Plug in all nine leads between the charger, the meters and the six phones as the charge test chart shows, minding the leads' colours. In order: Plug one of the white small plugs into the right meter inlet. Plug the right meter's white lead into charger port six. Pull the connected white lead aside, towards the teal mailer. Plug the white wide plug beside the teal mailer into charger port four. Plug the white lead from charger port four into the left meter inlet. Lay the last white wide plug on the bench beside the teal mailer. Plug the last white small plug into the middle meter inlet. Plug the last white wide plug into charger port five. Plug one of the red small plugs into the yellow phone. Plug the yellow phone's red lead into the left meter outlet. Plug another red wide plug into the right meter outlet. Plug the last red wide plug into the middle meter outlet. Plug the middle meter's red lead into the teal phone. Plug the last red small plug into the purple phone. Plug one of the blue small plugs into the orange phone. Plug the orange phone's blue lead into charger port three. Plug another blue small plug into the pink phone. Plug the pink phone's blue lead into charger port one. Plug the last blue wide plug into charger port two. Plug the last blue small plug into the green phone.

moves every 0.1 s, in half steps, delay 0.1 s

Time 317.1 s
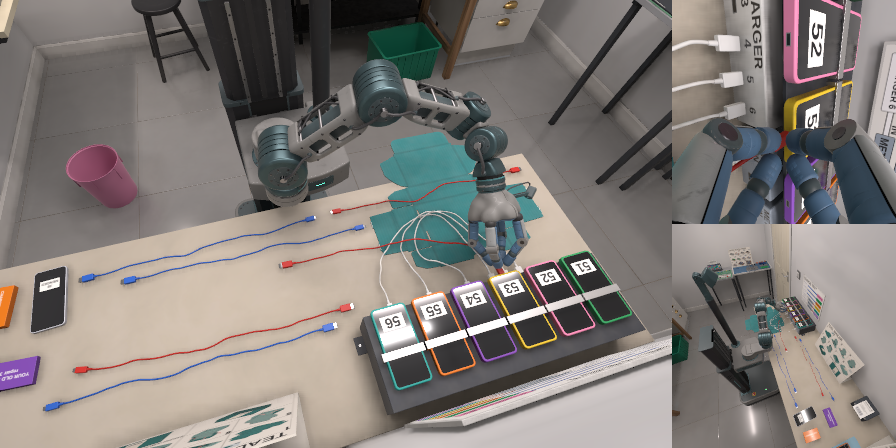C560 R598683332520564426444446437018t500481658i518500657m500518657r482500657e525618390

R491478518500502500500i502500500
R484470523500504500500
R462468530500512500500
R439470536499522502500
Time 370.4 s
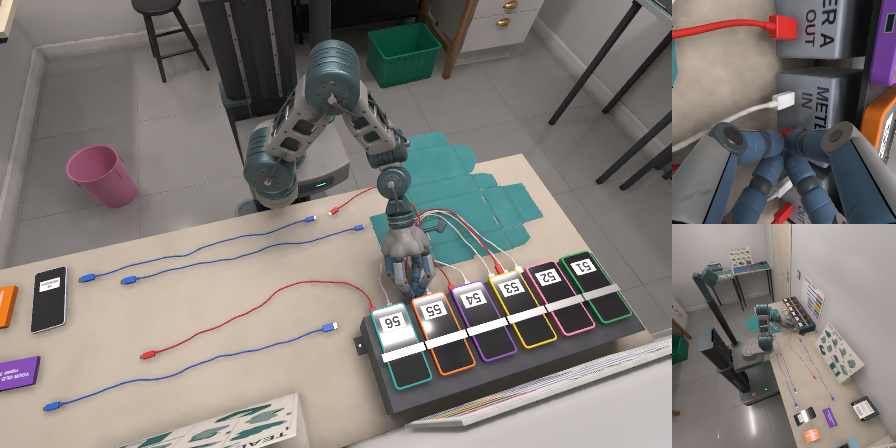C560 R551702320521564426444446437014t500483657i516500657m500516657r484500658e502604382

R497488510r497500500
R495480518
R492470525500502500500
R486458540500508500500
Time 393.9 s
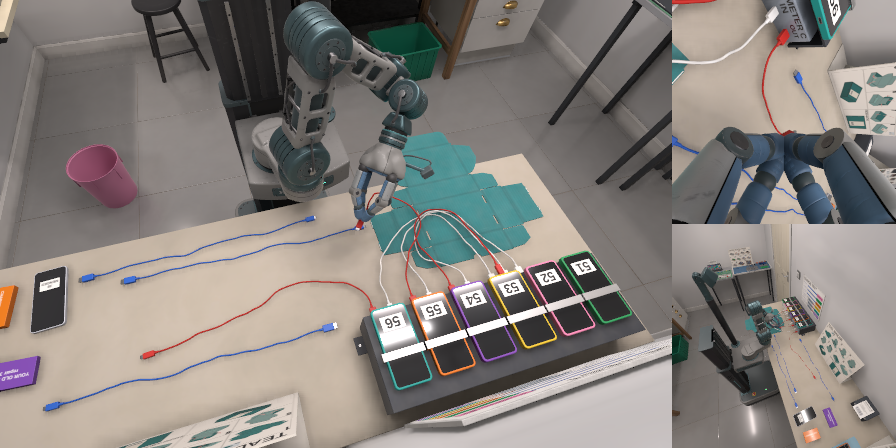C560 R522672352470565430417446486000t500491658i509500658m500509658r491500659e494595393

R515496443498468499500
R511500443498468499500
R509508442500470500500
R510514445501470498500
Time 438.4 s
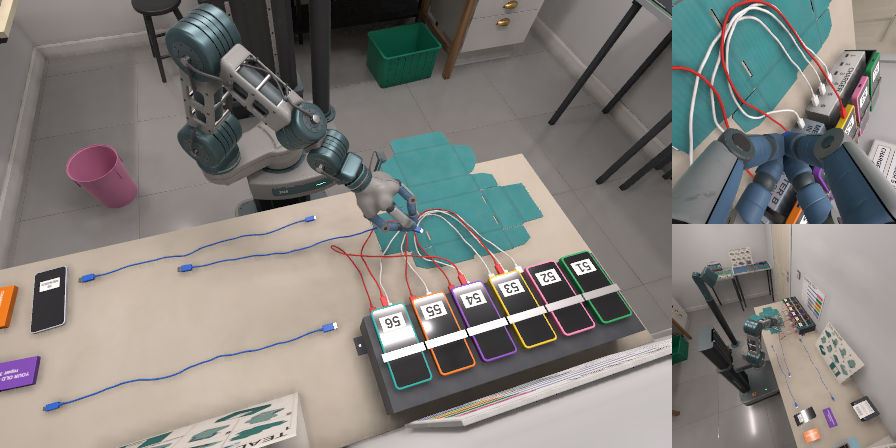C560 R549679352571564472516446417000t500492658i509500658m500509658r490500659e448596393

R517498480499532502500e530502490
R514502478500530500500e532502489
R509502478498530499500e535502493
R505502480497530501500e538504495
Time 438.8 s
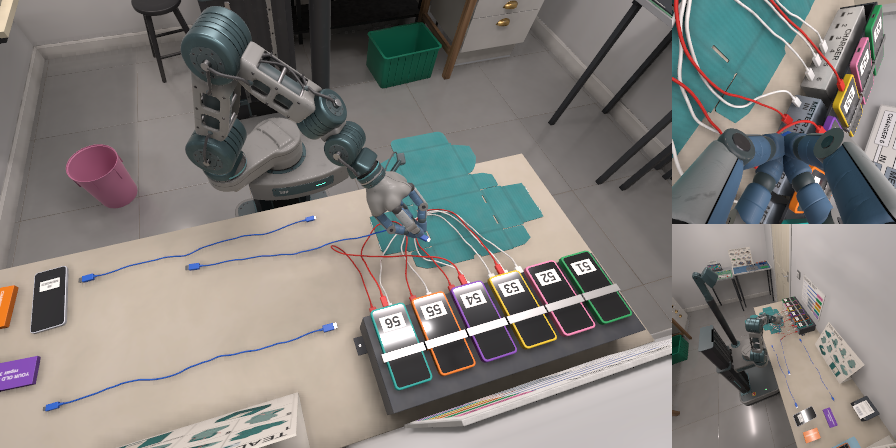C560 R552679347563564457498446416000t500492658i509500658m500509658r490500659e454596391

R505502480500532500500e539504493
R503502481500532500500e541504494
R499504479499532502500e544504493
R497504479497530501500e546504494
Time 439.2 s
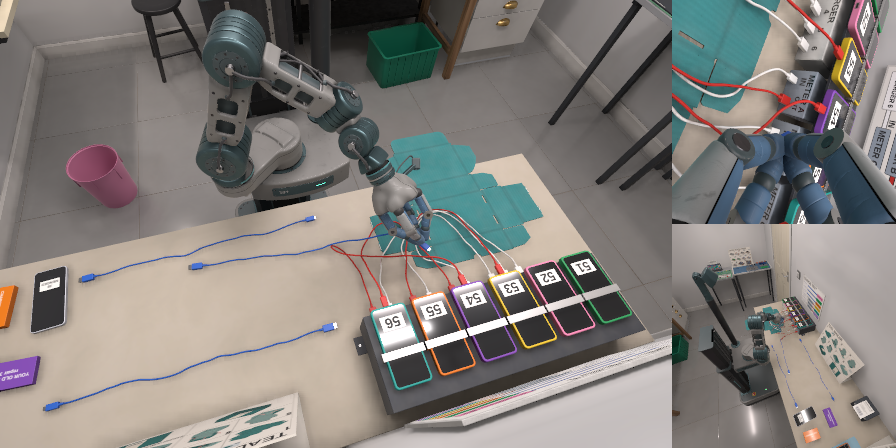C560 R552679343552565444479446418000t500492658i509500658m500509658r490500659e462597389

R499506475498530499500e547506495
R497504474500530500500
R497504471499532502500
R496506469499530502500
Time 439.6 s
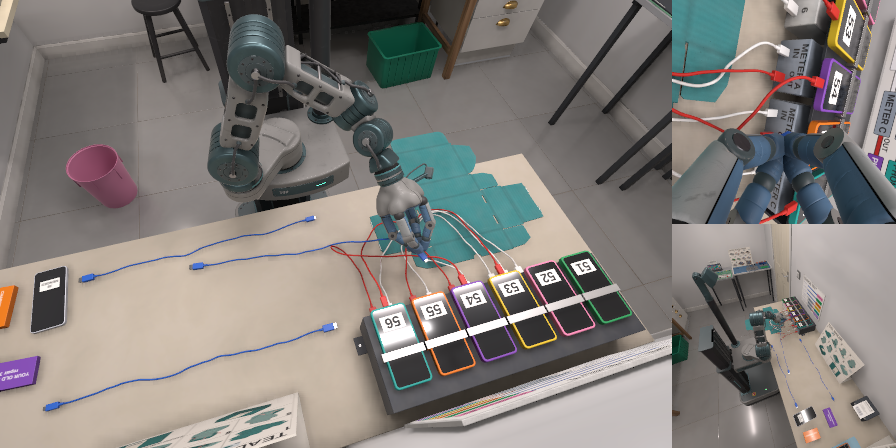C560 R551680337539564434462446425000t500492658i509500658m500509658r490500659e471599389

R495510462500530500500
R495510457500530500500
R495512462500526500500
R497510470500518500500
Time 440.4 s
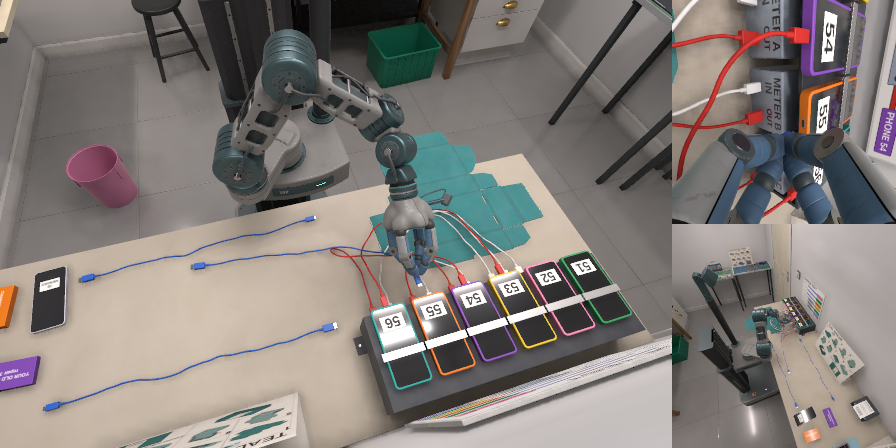C560 R550683326521564426444446437000t500492658i509500658m500509658r490500659e483603387

R505502494
R508504488
R511504488
R509504487
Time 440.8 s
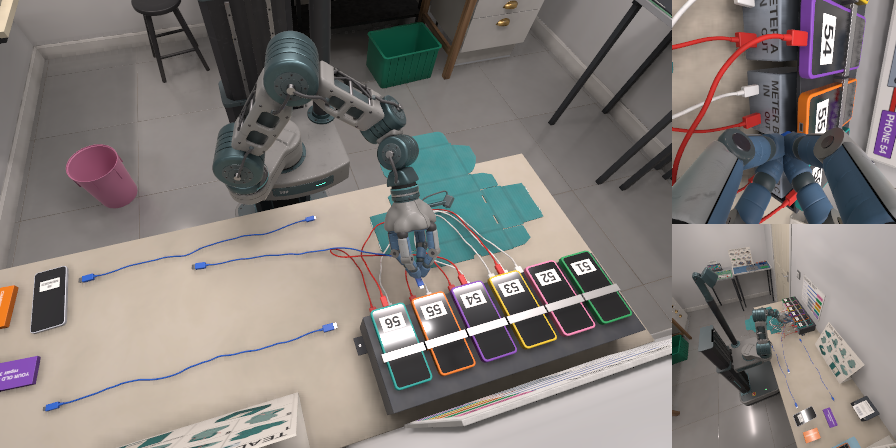C560 R551684324521564426444446437000t500492658i509500658m500509658r490500659e484604386

R506502488
R505500491
R502498492500500500500
R501500494
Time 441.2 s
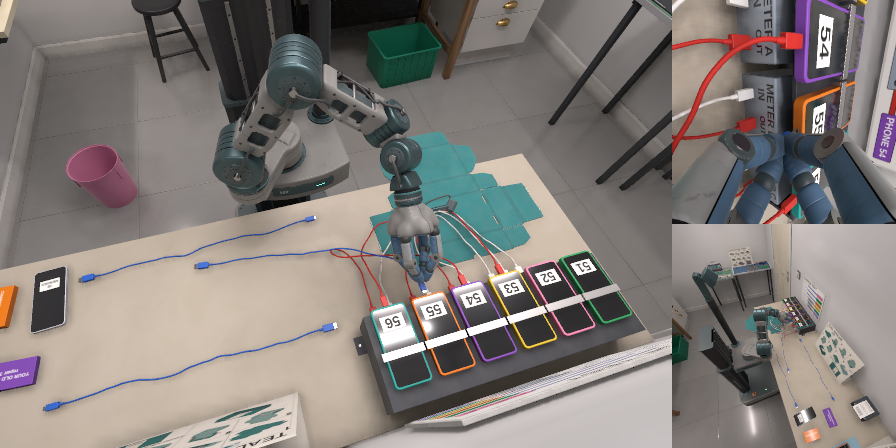C560 R552684322521564426444446437000t500492658i509500658m500509658r490500659e485604385

R501500494
R503500495
R504500493
R502500492
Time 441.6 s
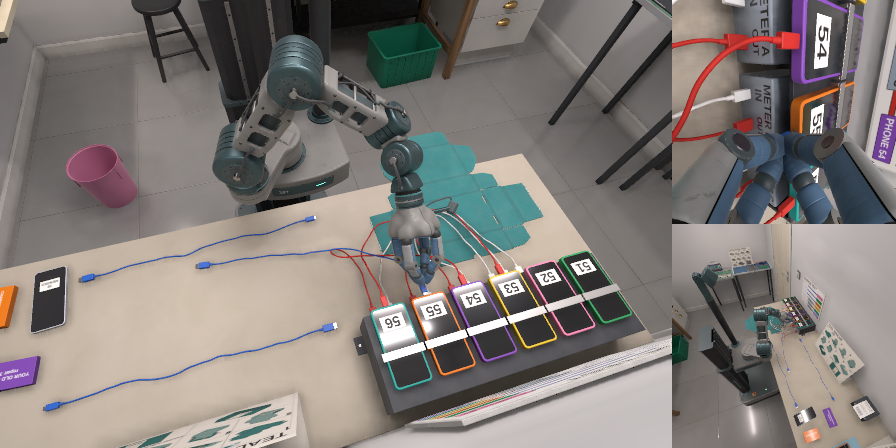C560 R553684321521564426444446437000t500492658i509500658m500509658r490500659e486604385

R501500489
R502498487
hold
hold
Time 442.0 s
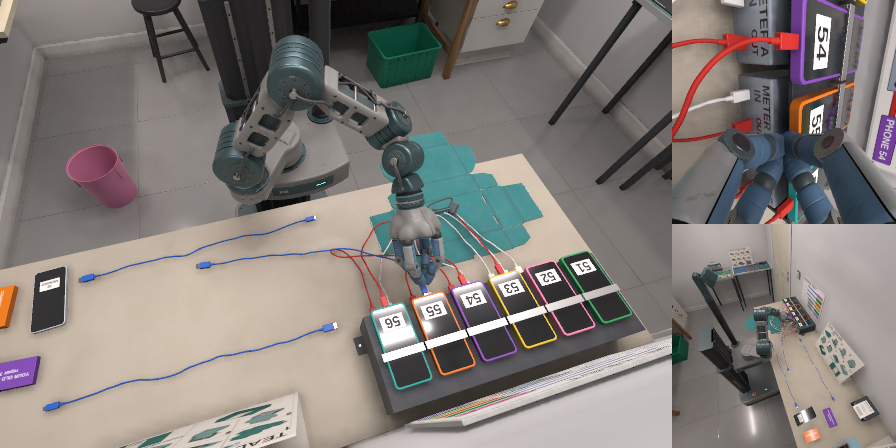C560 R553684321521565427445446437000t500492658i509500658m500509658r490500659e486604384

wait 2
R503500486
R504500484
R504500484
R504500484
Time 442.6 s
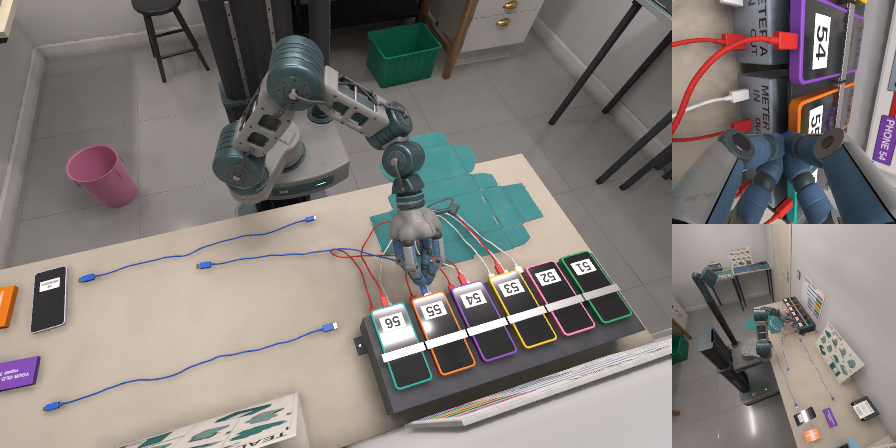C560 R553684320521565427445446436000t500492658i509500658m500509658r490500659e486604384

R505500482
hold
R503502486
hold
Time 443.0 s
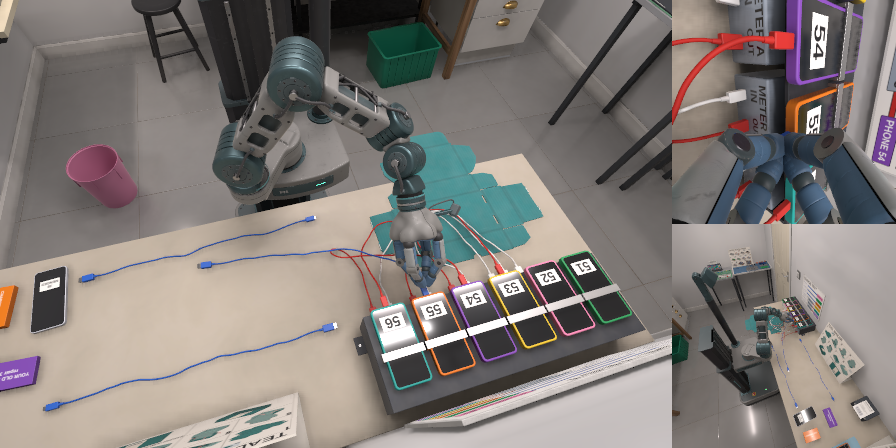C560 R553684320521565427445446436000t500492658i509500658m500509658r490500659e486604384

hold
R502500492
R500500496t500530478i458500464m500459465r542500464
R501502498t500521485i468500475m500469476r532500475
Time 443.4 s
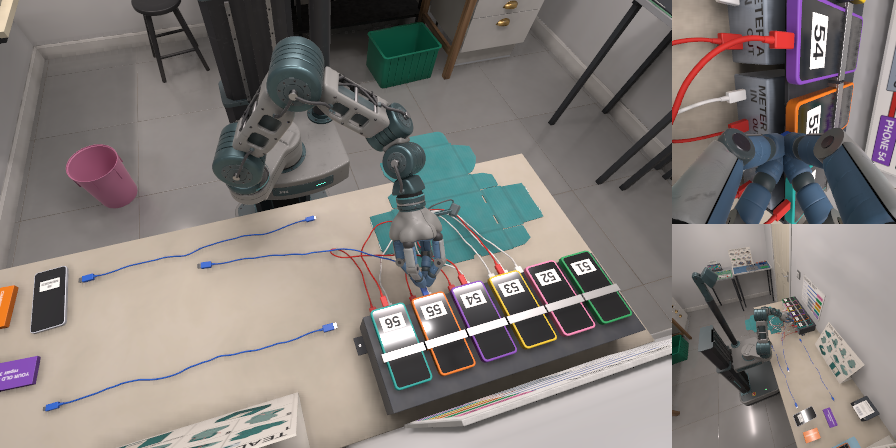C560 R553684320521565427445446437000t500492658i509500658m500509658r490500659e486604384

R500502500t500504494i491500491m500491492r510500491
R500500500t500491499i508500498m500509499r492500498
Rt500490500i510500500m500510500r490500500
R497494505i508500501r492500501
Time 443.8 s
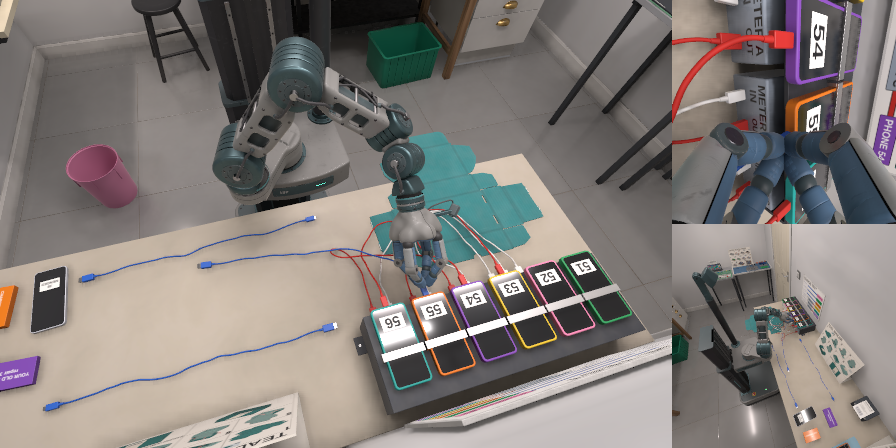C560 R553684319521564426444446437010t500485657i515500657m500514657r485500657e486604384

R497488510i505500501
R494478517t500498500
R486470522500504500500t500499500
R466466528500510500500
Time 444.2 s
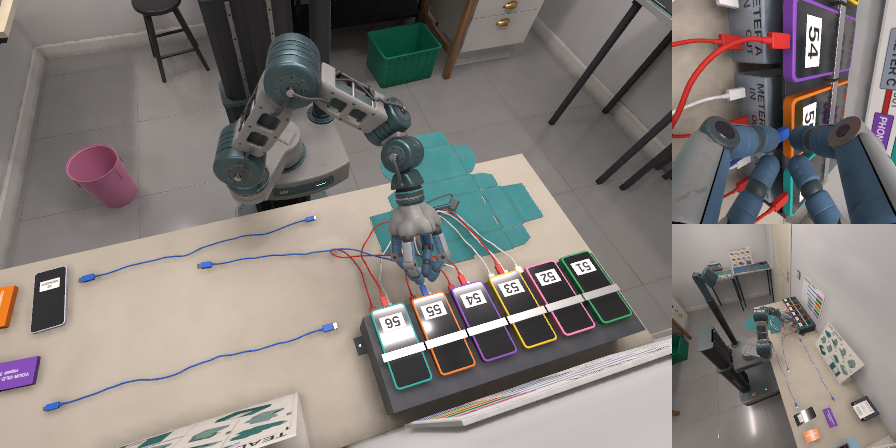C560 R551680323520564426444446438019t500481657i519500658m500519658r481500658e483602385

R444464532500516500500
R424462535500524500500
R412464536499530502500
R405476533501534503500
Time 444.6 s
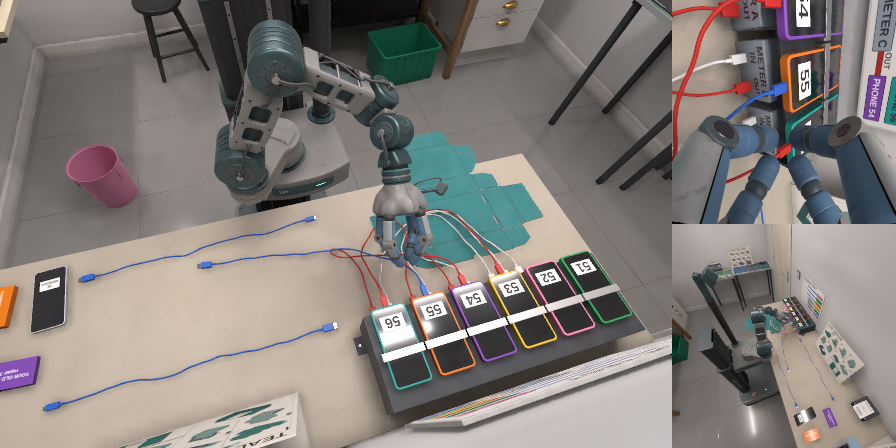C560 R537672330510564424435446447020t500480657i520500658m500519658r481500658e475599389

R399488527501536503500e473486504
R395498521500536500500e477484497
R395504517499538502500e480486495
R394508511499540502500e482492495
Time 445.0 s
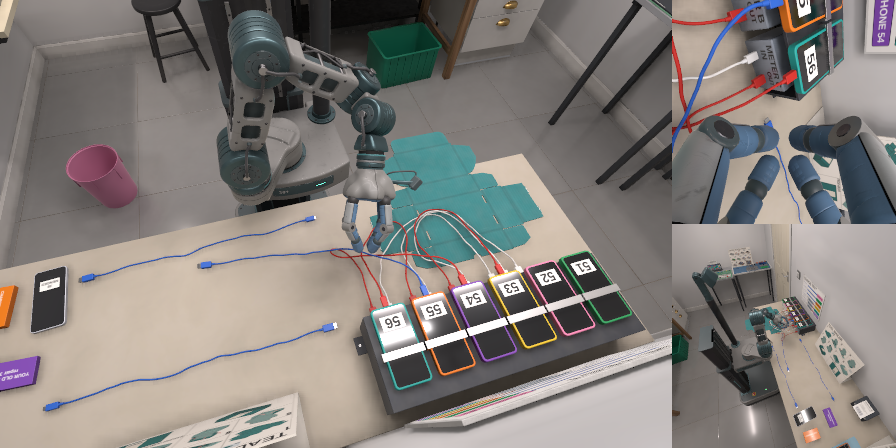C560 R515671335491564424424446464020t500480657i520500658m500519658r481500658e469596389

R394510507501540503500e481494493
R395514503502540501500e479496492
R397516504502542501500
R397516504499542502500
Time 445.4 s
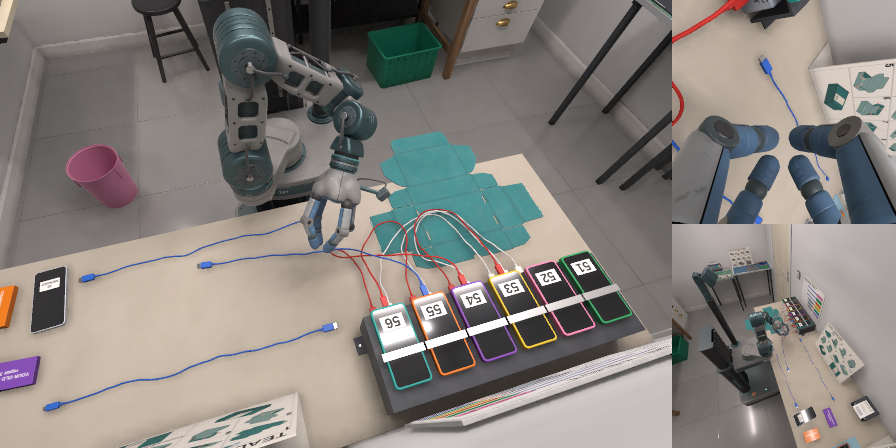C560 R493673336470564430417446486020t500480657i520500658m500519658r481500658e463595388

R398516502499540502500
R400518503502538501500
R402520507502538501500
R403520509502540501500
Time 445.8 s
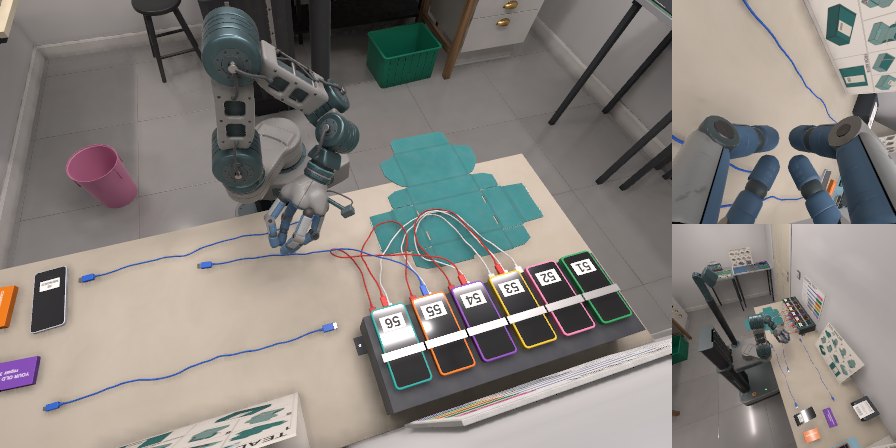C560 R471677338452564440416446510020t500480657i520500658m500519658r481500658e458595388

R405522510500540500500
R408524514500538500500e479506514
R410526517500538500500e485508517
R416530520500538500500e490508511
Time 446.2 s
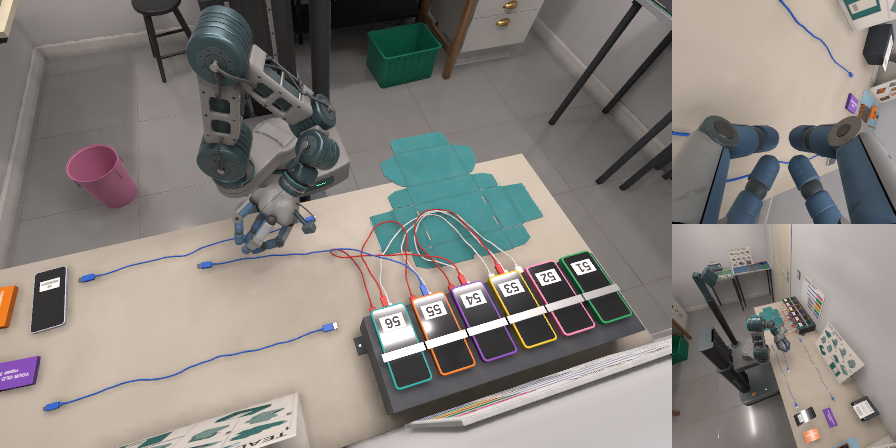C560 R451682341437564456423446533020t500480657i520500658m500519658r481500658e454596391

R419536522500538500500e492508507
R423538524503536499500e494512504
R429536525501534498500
R443530520501528498500
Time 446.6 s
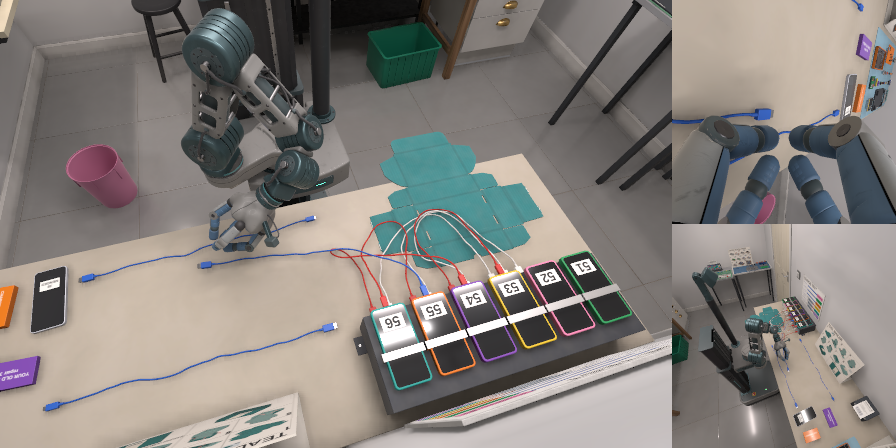C560 R435690346428564475434446552020t500480657i520500658m500519658r481500658e453598391

R459524515500520500500
R478512509500512500500
R492504503
hold
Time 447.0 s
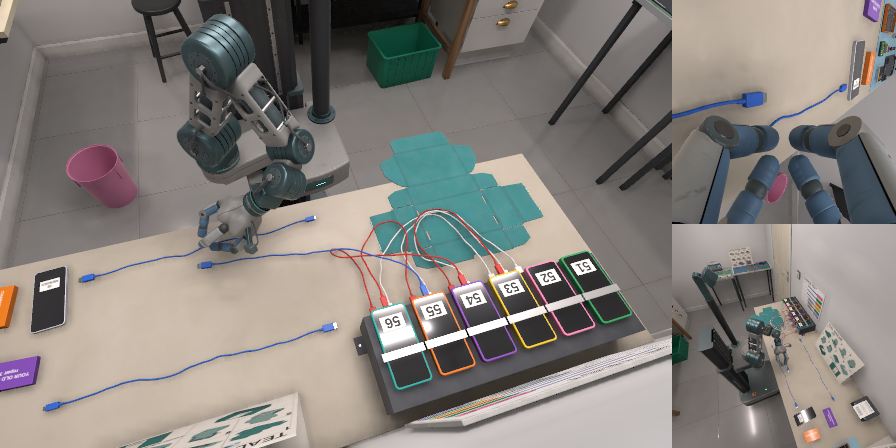C560 R429693349425564482440446558020t500480657i520500658m500519658r481500658e452599390

hold
hold
R503518481500506500500t500502499i496500498m500495498r505500498
R503538463500512500500t500509496i485500493m500485493r515500493
R504548457500514500500t500504498i493500497m500493497r507500497
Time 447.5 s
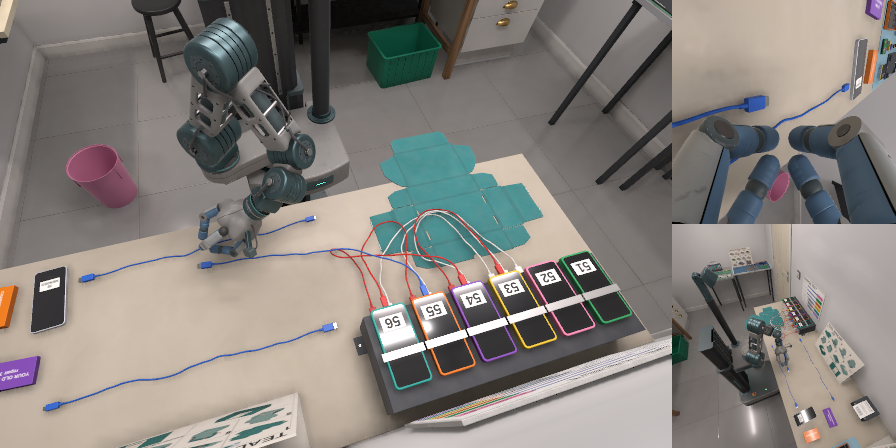C560 R429697345425564486442446561012t500483656i515500656m500515656r485500656e456601385

R500546464500510500500t500510495i484500492m500485492r515500492
R497538479t500497503i505500503m500505503r495500503
R497528492498502499500t500502500i496500498m500495498r505500498
R498516499t500497502i502500501m500501501r498500501
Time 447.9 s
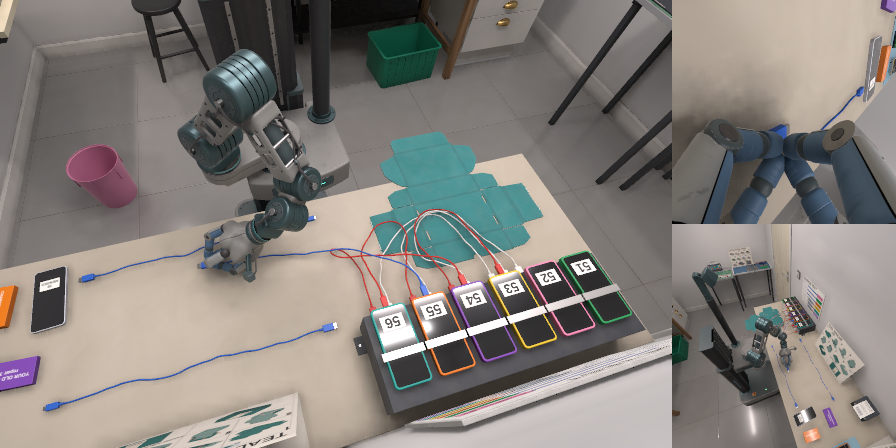C560 R429705340424564490446445564008t500486656i512500655m500513656r488500655e462607377

R500508500t500498501i504500502m500504502r496500502
Ri505500503
R500502500r496500502
hold
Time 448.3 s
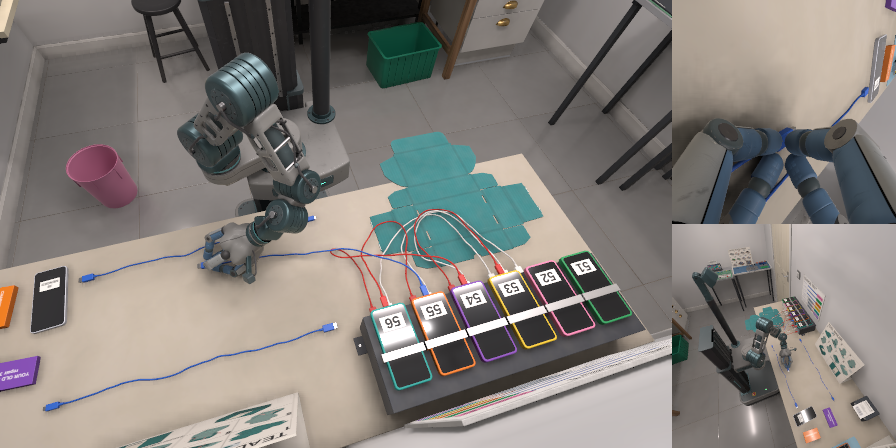C560 R429706340424564489445446564013t500484657i516500657m500516657r485500657e463607377

hold
hold
R500496500
R500494500
R500498500
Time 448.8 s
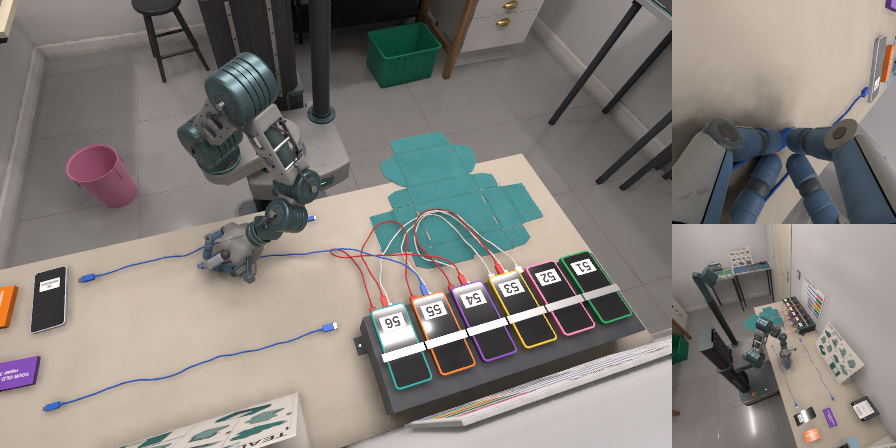C560 R429706340424564489445446564013t500484657i516500657m500516657r484500657e462607377

hold
R500502500
R500502500
hold
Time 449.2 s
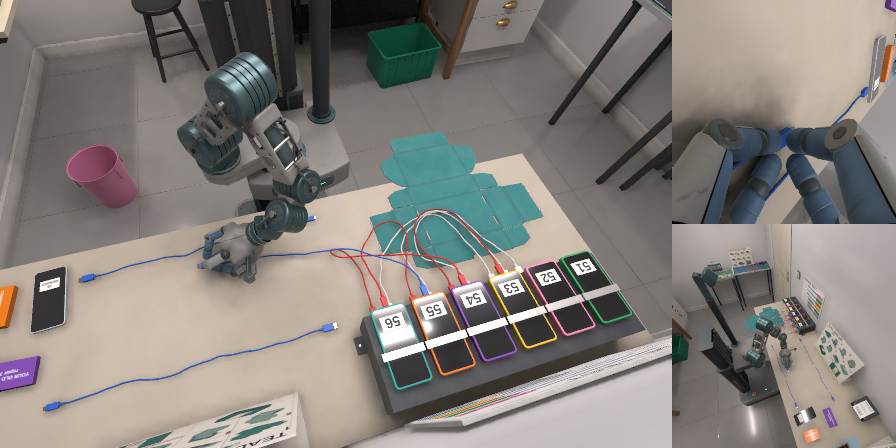C560 R429706340424564489445446564013t500484657i516500657m500516657r484500657e462607377

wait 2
R500498500
R500496500
R500498500
R500502500
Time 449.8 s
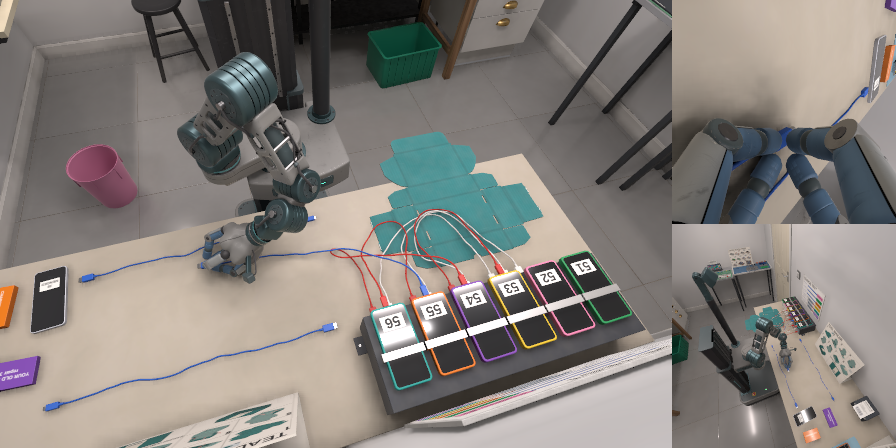C560 R429706340424564489445446564013t500484657i516500657m500516657r484500657e462607377

hold
R500502500
hold
hold
hold
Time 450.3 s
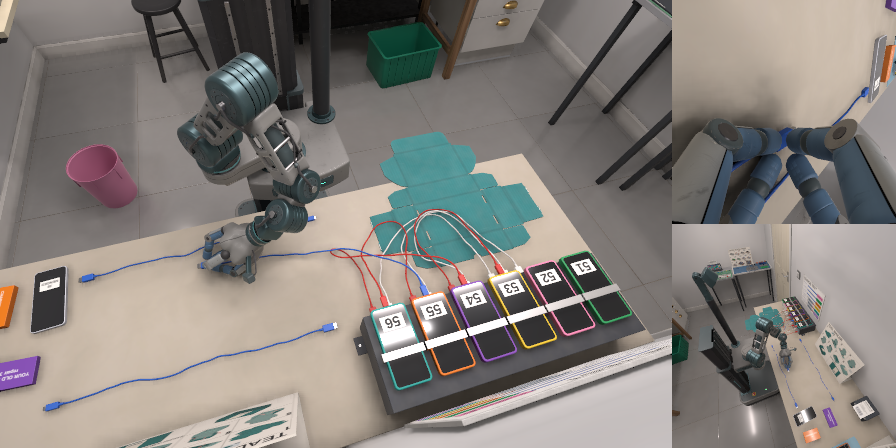C560 R429706340424564489445446564013t500484657i516500657m500516657r484500657e462607377

Rt500504500i495500500m500495500r505500500
hold
Rt500504500i495500500m500495500r505500500
Rt500504500i495500500m500495500r505500500
Rt500504501i494500500m500494500r505500500
Rt500505500i494500499m500494499r506500499
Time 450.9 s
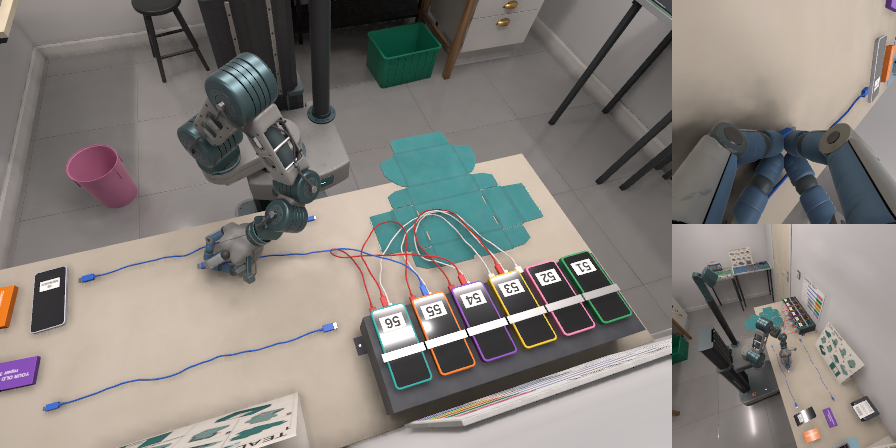C560 R429706340424564489445446564005t500488658i512500658m500512658r488500658e462607377

Rt500506500i494500499m500494499r506500499
Rt500509495i486500493m500486493r514500493
Rt500520487i469500480m500469480r530500480
Rt500527481i459500468m500459468r540500469
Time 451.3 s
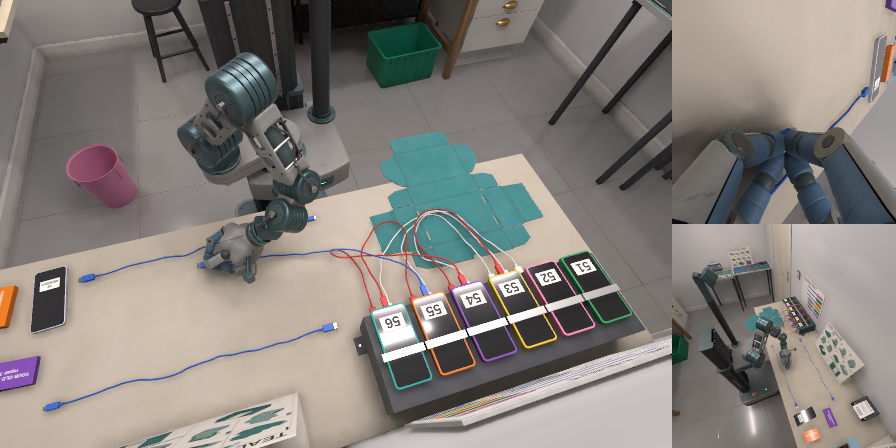C560 R429706340424564489445446564001t500491658i511500659m500510659r490500659e462607377

Rt500530478i455500461m500455461r544500462
Rm500456462
Ri456500462
hold
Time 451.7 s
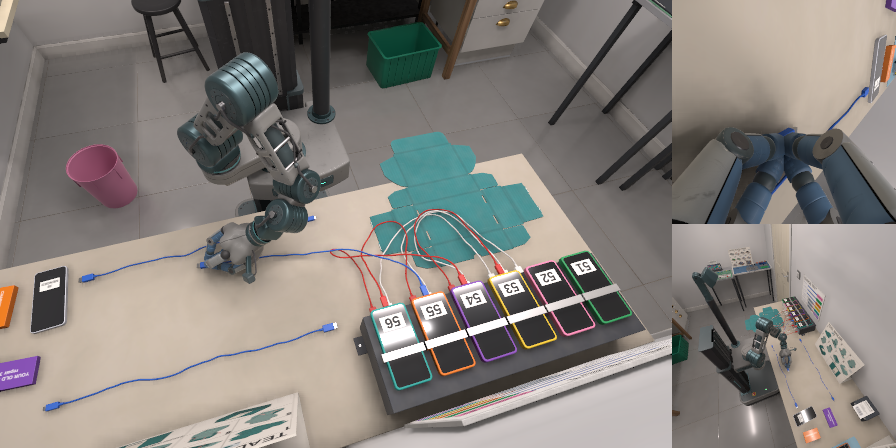C560 R429706340424564489445446564000t500491658i509500659m500509659r491500659e462607377

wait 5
R500498500
R500492500
R500486500
R503480504
R507474508
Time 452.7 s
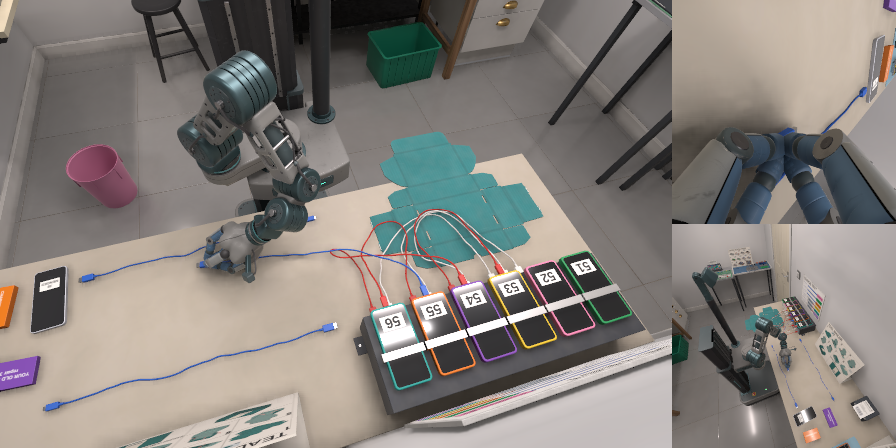C560 R429704340424564489445446564000t500491658i509500659m500509659r491500659e461606378

R512468513
R512466513
R509478509
hold
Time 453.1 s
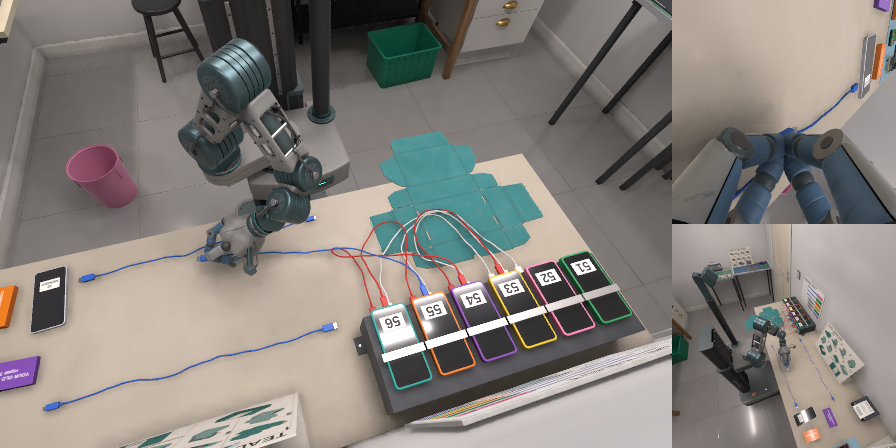C560 R431698343424564489445446564000t500491658i509500659m500509659r491500659e459602382

hold
hold
R504494493502492501500
R508488484502482501500
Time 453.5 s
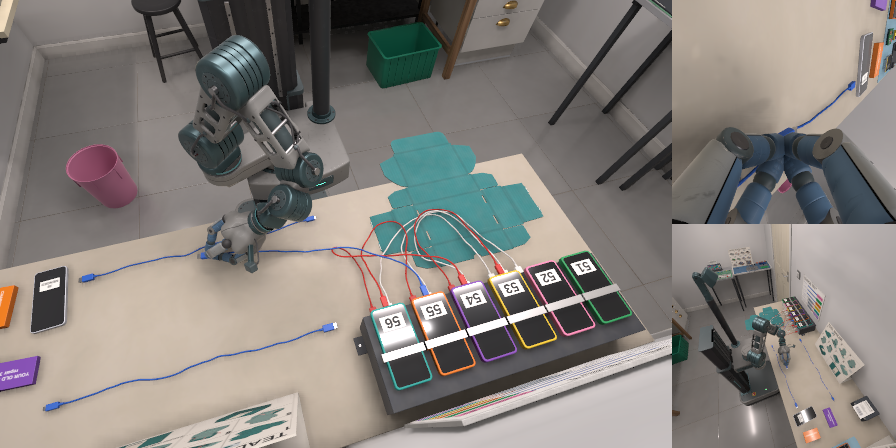C560 R431697343424564489445446564000t500491658i509500659m500509659r491500659e459602382

R514482478500476500500
R515478474498472499500
R516476472500470500500
R516478472500470500500
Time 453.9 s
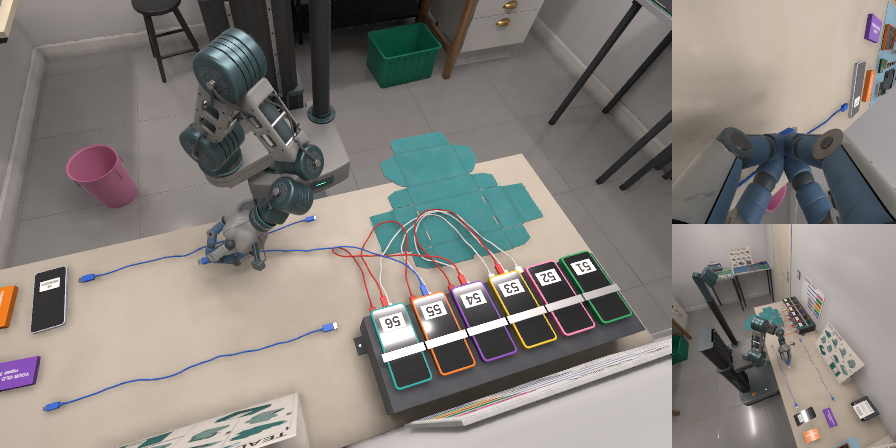C560 R434694337427564475434446553000t500491658i509500659m500509659r491500659e457600385

R519478471500470500500
R521478472500470500500
R521476472500470500500
R522476473500470500500
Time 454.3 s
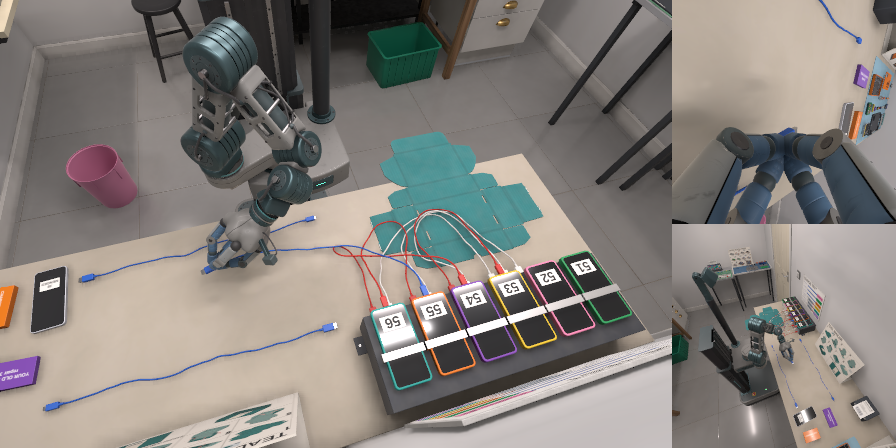C560 R438689331434565461425446537000t500491658i509500659m500509659r491500659e452597388

R524478474499470502500
R526478475499470502500e478496520
R531478475500470500500e475498523
R531476478498470499500e474496520
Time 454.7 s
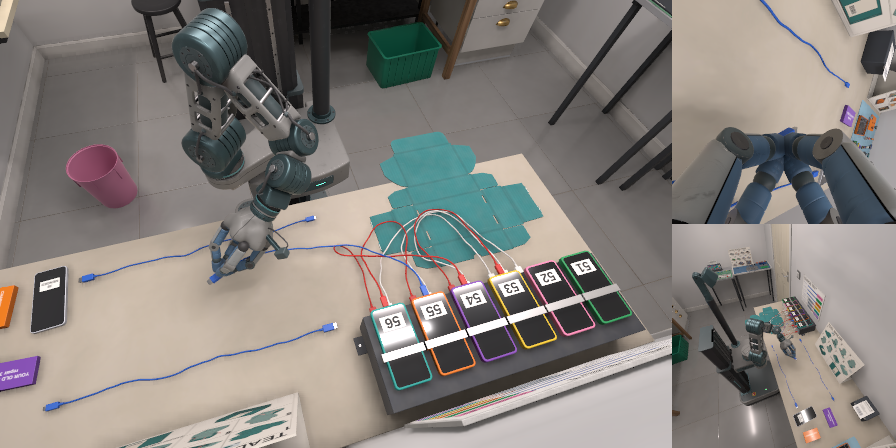C560 R444684325444564447419445520000t500491658i509500659m500509659r491500659e448596392

R536476478498468499500e475492514
R539476480500470500500
R541476481500470500500
R546476481500470500500
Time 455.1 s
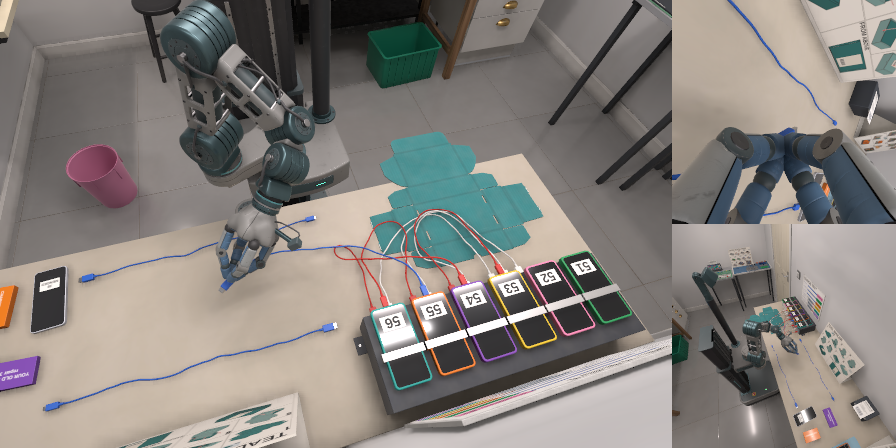C560 R452679320457564436416446501000t500491658i509500659m500509659r491500659e443594394

R548476484500470500500
R549476487500470500500
R553476489500470500500
R555476490500470500500
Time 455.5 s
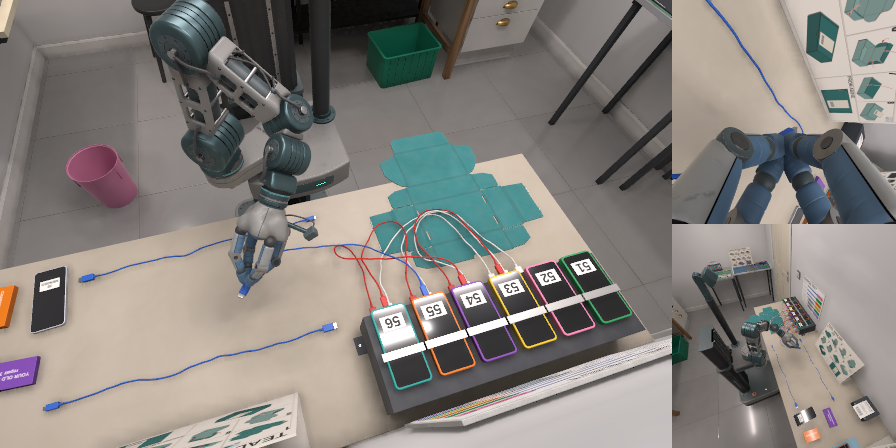C560 R462674317472564429418445483000t500491658i509500659m500509659r491500659e439594395

R558476491498468499500
R560476492498470499500
R563478496501470498500
R566478498501470498500
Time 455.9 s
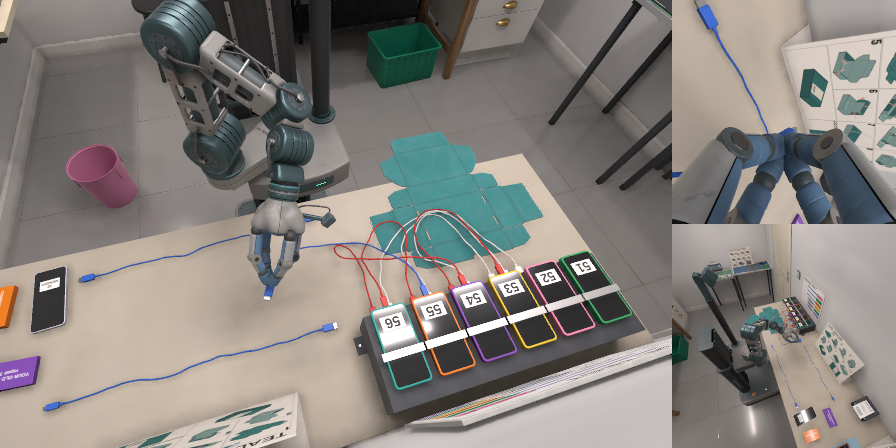C560 R475669315488564424424445466000t500491658i509500659m500509659r491500659e435593395

R569480501500470500500
R572484503500470500500
R573486506500470500500
R572486509500468500500
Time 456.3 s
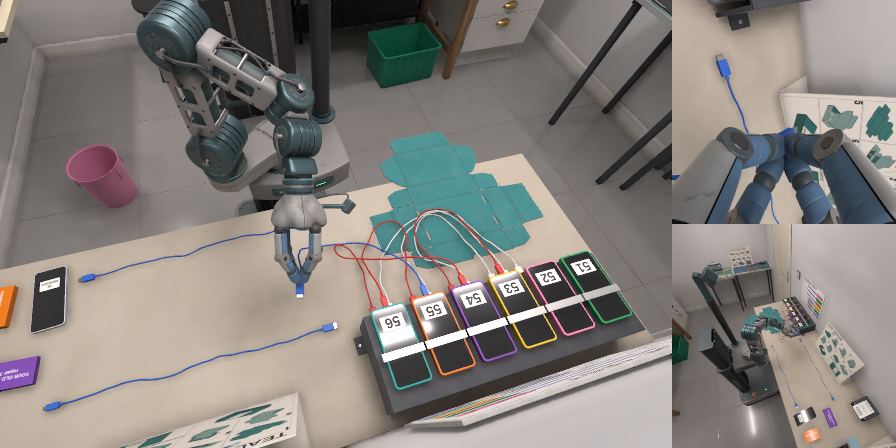C560 R491665315505564424433446450000t500491658i509500659m500509659r491500659e435593394

R570486513500468500500
R567488514501470498500
R567488518501470498500
R568488521500470500500
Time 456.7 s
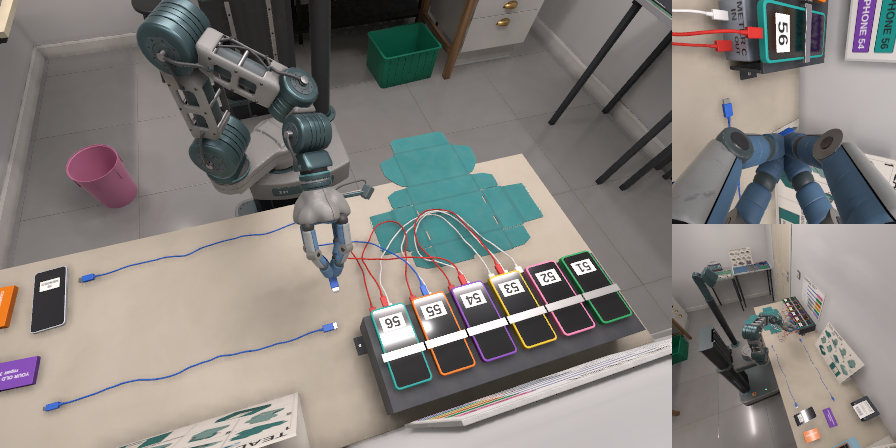C560 R506662318522565427446446436000t500491658i509500659m500509659r491500659e435593393

R572488525500470500500
R578490528500470500500
R579492533501472498500
R582492537501474498500
